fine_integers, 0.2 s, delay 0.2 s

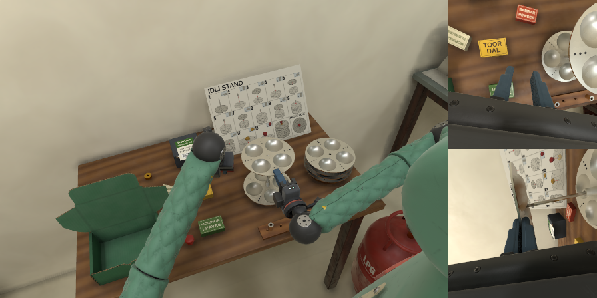R 610 -207 189, 95 -31 0, 0 0 -100, 3. L 722 -56 208, 33 -24 -91, -60 -80 0, 30. Base. Camera 100 246 991, 63 -33 -71, -54 -83 -9
61049,-20670,18869,-10443,14325,-14382,272,72195,-5570,20831,27993,-9295,6003,2973,0,0,0

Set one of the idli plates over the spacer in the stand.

61098,-20643,17672,-10552,14447,-14329,21,72200,-5562,20829,27992,-9294,5998,2973,0,-2,2
